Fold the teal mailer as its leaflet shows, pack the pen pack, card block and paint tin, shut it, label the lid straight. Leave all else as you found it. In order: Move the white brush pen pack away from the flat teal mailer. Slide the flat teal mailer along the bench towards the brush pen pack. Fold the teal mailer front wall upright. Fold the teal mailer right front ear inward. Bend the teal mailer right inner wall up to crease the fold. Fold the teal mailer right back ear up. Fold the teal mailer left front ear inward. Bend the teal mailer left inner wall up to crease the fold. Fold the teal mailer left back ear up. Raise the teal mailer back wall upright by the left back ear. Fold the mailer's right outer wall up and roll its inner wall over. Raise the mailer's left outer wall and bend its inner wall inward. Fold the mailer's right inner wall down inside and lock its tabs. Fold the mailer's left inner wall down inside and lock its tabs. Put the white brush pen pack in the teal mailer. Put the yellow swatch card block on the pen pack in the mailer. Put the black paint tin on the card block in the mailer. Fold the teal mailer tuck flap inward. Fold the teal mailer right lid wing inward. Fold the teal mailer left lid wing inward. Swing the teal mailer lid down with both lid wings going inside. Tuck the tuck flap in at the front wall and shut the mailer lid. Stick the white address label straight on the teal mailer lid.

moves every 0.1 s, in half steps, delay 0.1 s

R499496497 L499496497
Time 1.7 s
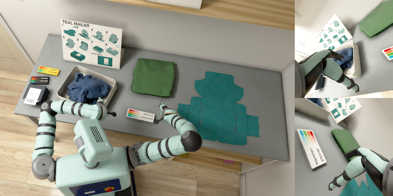C564 R536843392500600500481500598080t513490603i518589604m503590605e556747319 L448822387500600500519500402081t513510603i518411604m503410605e381797374

R499490497e503496502 L498490496
R498474496e508484498 L499474494e500482493
R499458494503500499500e509468497 L499458494503500499500e500468486
R499448494e504456501 L499448494e499462483
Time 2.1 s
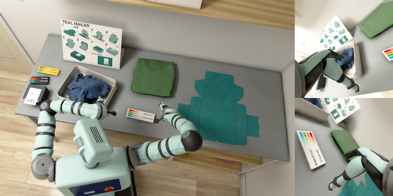C564 R536840392500600500481500598080t513490603i518589604m503590605e556745319 L448818387500600500519500402081t513510603i518411604m503410605e381795373

R498446496e502454504 L498448496e501464484
R498454499e508462505 L498456499e501470484
R500462500e513468506 L497462501e501474484
R500470500e523480505 L497472501e500480486
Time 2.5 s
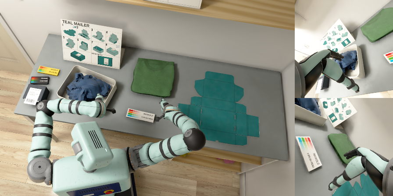C564 R536829391500600501481499598080t513490603i518589604m503590605e557735318 L448807387500600501519501402081t513510603i518411604m503410605e381785369

R498484499498500499500e527494506 L497486501498500499500e499492487
L498496499e499502494
R498498499500500500500 L498500499500500500500e503504499
hold
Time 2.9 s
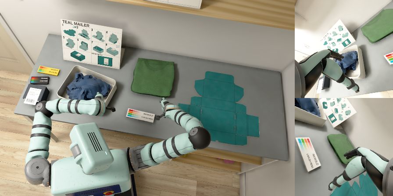C564 R537827391500600500481500598080t513490603i518589604m503590605e561732319 L448805387500600500519500402081t513510603i518411604m503410605e381783367

hold
hold
B500497497
B499489491
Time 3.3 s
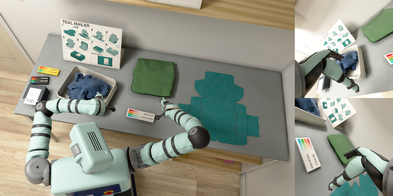C564 R537827392500600500481500598080t513490603i518589604m503590605e561732319 L448805387500600500519500402081t513510603i518411604m503410605e381783367

B497480484
B496471476
B495462469
B493455462
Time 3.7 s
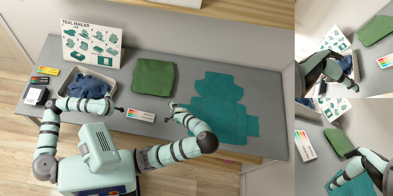C564 R552826387501600500487500599080t513490603i518589604m503590605e571732314 L464805388501600500513500401081t513510603i518411604m503410605e394783371

B492448457
B491443453
B490439449
B490436446
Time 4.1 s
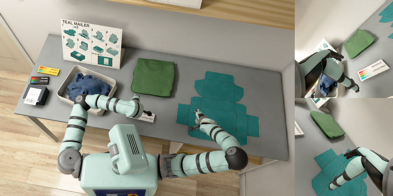C564 R590827372500600500501500600080t513490603i518589604m503590605e596732298 L503805385500600500499500400081t513510603i518411604m503410605e428783378

B489434445
B489434445
B490436446
B490439448
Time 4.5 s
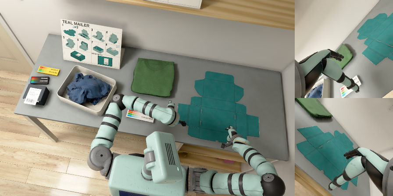C564 R633827346500600500518500598080t513490603i518589604m503590605e626732273 L549805374500600500482500402081t513510603i518411604m503410605e473783380

B491442452
B492448457
B493455462
B495462468
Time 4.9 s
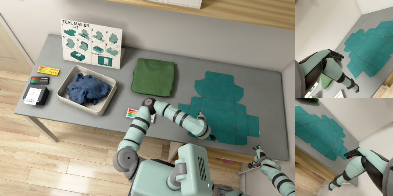C564 R665827319500600500532500595080t513490603i518589604m503590605e648732247 L586805359500600500468500405081t513510603i518411604m503410605e513783375

B496470475
B497479483
B499488491
hold
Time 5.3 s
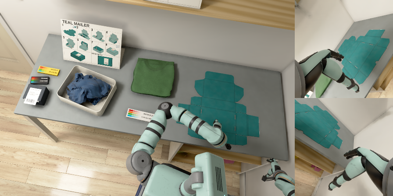C564 R679827305500600500538500592080t513490603i518589604m503590605e658732232 L603805350500600500462500408081t513510603i518411604m503410605e533783371

hold
R494496501
hold
hold
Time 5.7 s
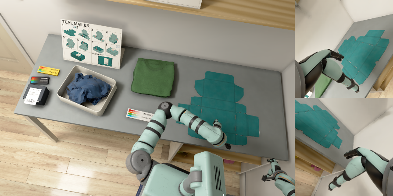C564 R678826305500600500538500592080t513490603i518589604m503590605e659732231 L602805350500600500461500408081t513510603i518411604m503410605e535783370

hold
hold
hold
hold
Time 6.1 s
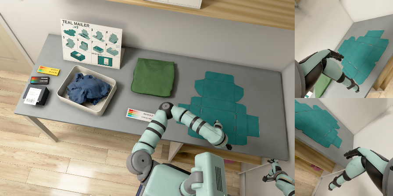C564 R679827305500600500539500592080t513490603i518589604m503590605e659732231 L603805350500600500461500408081t513510603i518411604m503410605e535783370

L499496502501500498500
L503496507503496492500
L508494517504492483500
L512490529506490476500e487522506
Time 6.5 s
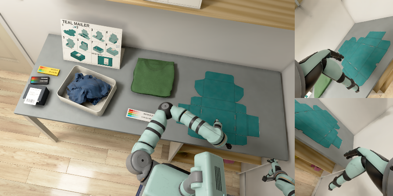C564 R679827305500600500538500592080t513490603i518589604m503590605e659732231 L604805351504600501464503407081t513510603i518411604m503410605e535784370

L515486539508486465500e481526507
L518482550508482455500e475538505
L518474557509480446500e471546505
L515468562512478438500e466554504
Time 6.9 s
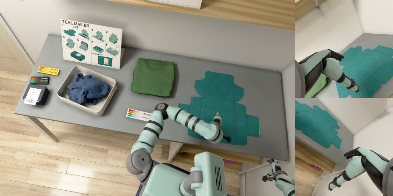C564 R679827305500600500538500592080t513490603i518589604m503590605e659732231 L609802362532594509478517404081t513510603i518411604m503410605e531790372

L509460568511476431500e460560503
L500450569511478421500e453566498
L486444565512482415500e445572493
L471440560513486413500e441574488
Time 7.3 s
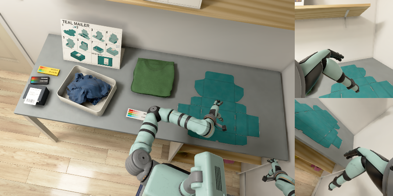C564 R679827305500600500538500592080t513490603i518589604m503590605e659732231 L612791377574563524507528404081t513510603i518411604m503410605e522802372

L455436547516494410500e435576482
L442438531517502408500e431576474
L429442514518512414500e426574466
L422452495522522422500e422572459
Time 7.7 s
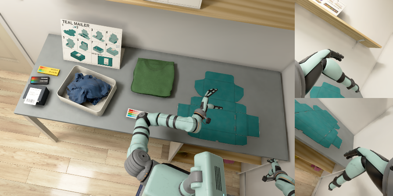C564 R679827305500600500538500592080t513490603i518589604m503590605e659732231 L602776387596501529528526407081t513510603i518411604m503410605e507818369

L417464477529530438500e414560456
L419476471543532463500e403536463
L428492468554532490500e396514468
L441520462555532514500e398500470
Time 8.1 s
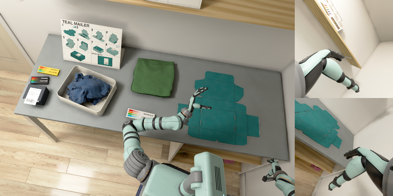C564 R679827305500600500538500592080t513490603i518589604m503590605e659732231 L585768381593462501518541411081t513510603i518411604m503410605e488829361

L455552459548534536500
L465586463538532556500
L464616474525526571500e411474464
L454636489515518584500e416464467
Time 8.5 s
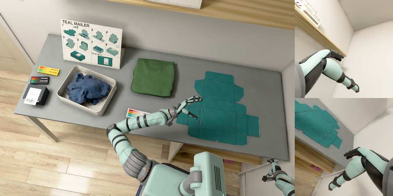C564 R678827305500600500538500592080t513490603i518589604m503590605e659732231 L576784372596498471479567428081t513510603i518411604m503410605e466827354

L439646506506506590500e425462468
L422646525499492593500e433456471
L401636538496482590500e441450473
L385620545497472586500e447448475
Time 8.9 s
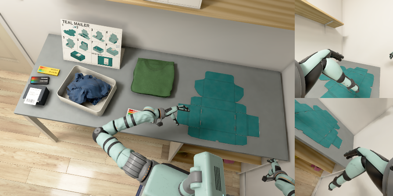C564 R678827305500600500538500592080t513490603i518589604m503590605e659732231 L560819375575558470441539429081t513510603i518411604m503410605e449819346

R499498497 L376598548497466582500e455448481
L370572549501462575500e465448484
L374550547505460565500e471452486
L385530542509462556500e479462489
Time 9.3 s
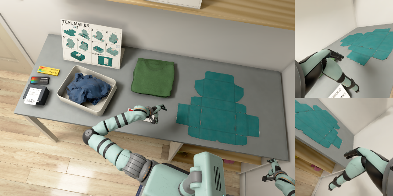C564 R678827305500600500538500592080t513490603i518589604m503590605e659732231 L531840387537592484450505413081t513510603i518411604m503410605e438808340

L398516536510466547500e482468491
L412504529511472538500e487470494
L431496522509478530500e491474496
L451494513507482522500e494482498
